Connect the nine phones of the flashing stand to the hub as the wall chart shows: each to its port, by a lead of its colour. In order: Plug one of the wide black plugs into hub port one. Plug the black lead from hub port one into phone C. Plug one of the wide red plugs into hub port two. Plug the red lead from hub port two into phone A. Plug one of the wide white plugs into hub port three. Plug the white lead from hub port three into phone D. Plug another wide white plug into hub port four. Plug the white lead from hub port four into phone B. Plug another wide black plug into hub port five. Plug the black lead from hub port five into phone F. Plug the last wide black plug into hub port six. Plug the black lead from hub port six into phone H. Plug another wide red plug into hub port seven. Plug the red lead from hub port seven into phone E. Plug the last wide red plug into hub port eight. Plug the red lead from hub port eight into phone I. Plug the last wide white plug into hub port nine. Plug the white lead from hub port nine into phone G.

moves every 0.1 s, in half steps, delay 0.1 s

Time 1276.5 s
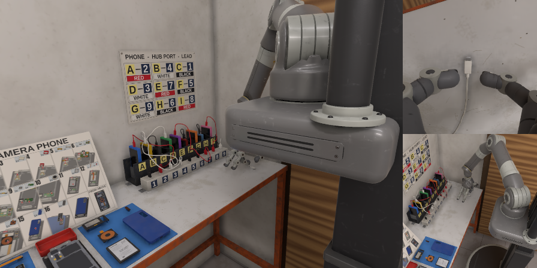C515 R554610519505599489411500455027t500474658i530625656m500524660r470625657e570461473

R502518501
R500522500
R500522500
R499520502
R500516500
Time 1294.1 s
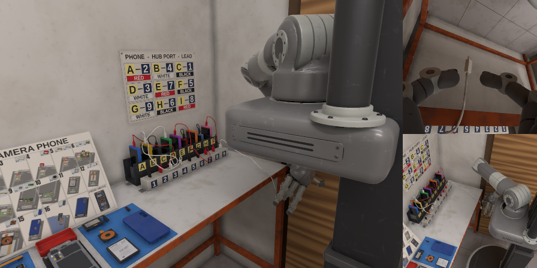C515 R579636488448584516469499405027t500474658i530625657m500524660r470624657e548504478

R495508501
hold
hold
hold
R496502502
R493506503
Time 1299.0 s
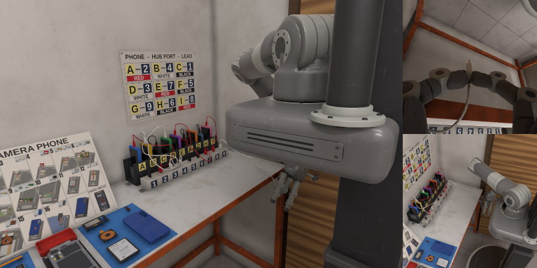C515 R574630490450586513474499403001t500486656i530626656m500510659r470626655e541500478

R500416500
R492414505499502502500e477432496
R484414511501504503500e475434492
R472418520501504503500
R462422528499506502500
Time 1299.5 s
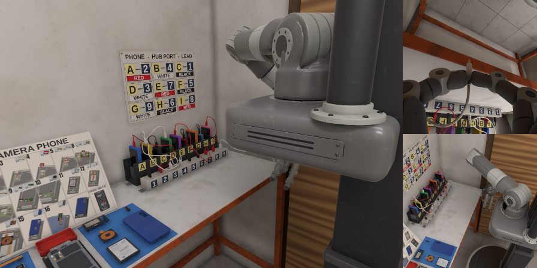C515 R573607491450585514473500404001t500486656i530626656m500510659r470626655e535481477

R455426536499508502500
R447430541501510503500
R444434543502510504500
R444438543501512503500
R440440546501512503500e454450463
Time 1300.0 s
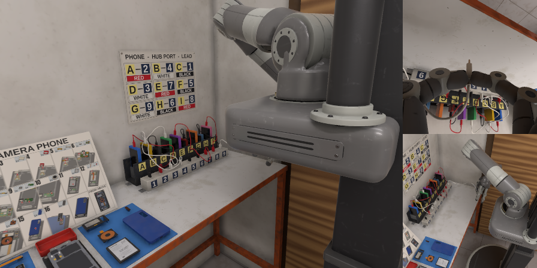C515 R560587501450585519464500407001t500486656i530626656m500510659r470626655e524461470

R436440548502510504500
R434444547501512505500
R435446550501514505500
R434450551501512503500
R431454552501512503500
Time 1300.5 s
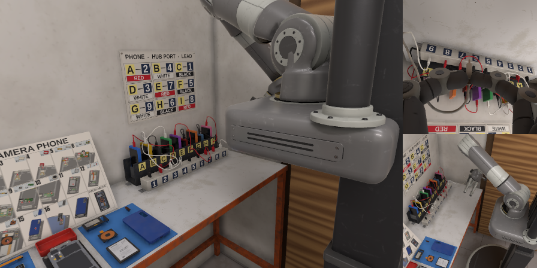C515 R542571514450583525453499412001t500486656i530626656m500510659r470626655e514447460

R429458553502514504500e467476466
R429460556504514505500e466482468
R426464558503514507500e471486471
R424468557501514505500e473492475
R424474557501514505500
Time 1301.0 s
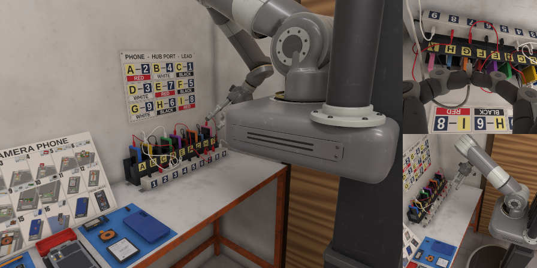C515 R522559530451581533442498419001t500486656i530626656m500510659r470626655e505440451

R423480559503514507500
R423488559503516507500
R424496557501516505500
R432504550502512504500e473526495
R445506541504510505500e475528499
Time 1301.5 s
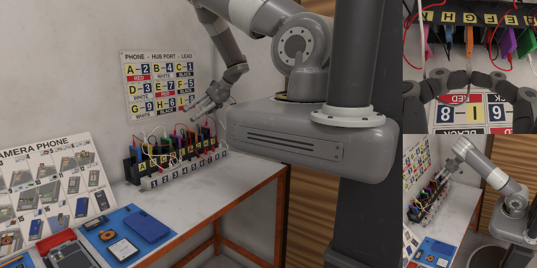C515 R501554546452578540431494428001t500486656i530626656m500510659r470626655e499442447

R461508530502508504500
R477506519
R489504507502502501500
hold
hold
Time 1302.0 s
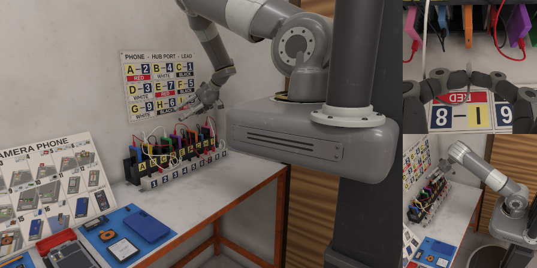C515 R491556554452576544427494432001t500486656i530626656m500510659r470626655e495447447

hold
R498504503
R492510509
R485520514
R481528519
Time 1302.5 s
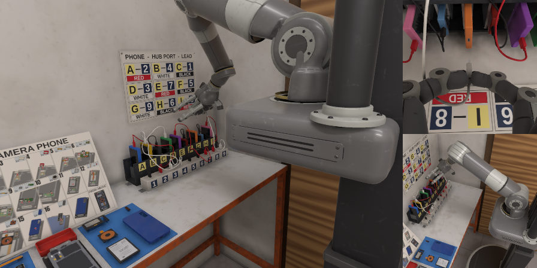C515 R490557555452576545427494432001t500486656i530626656m500510659r470626655e495448448

R478532522
R478532522
R481530516
R485528514
R488524512
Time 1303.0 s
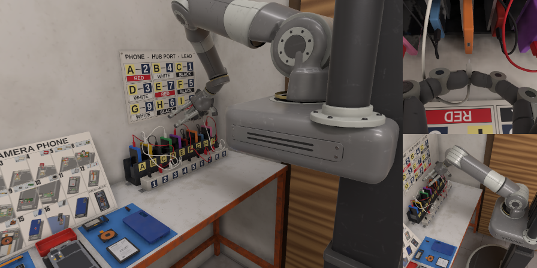C515 R484565560452576544427494432001t500486656i530626656m500510659r470626655e494456452

R493524508
R494516506
R496510502
hold
hold
